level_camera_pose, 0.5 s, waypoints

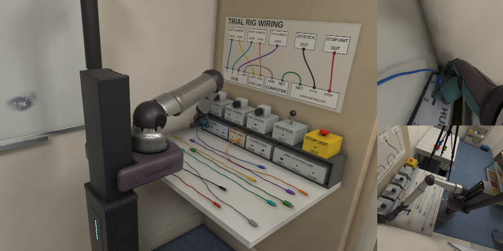R 120 638 1655, 52 73 45, -64 -1 77, 13, tips 21 28 106, 18 65 108, 6 46 62, -10 43 55, -22 42 51. Base. Camera 683, 1 36 93, 100 -4 0
R530660664552573545436499577013t500500500i500500500m500500500r500500500l500500500 B500500500

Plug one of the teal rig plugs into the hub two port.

R523651656548573549429499571011t497501500m500499509r500497507l500499506
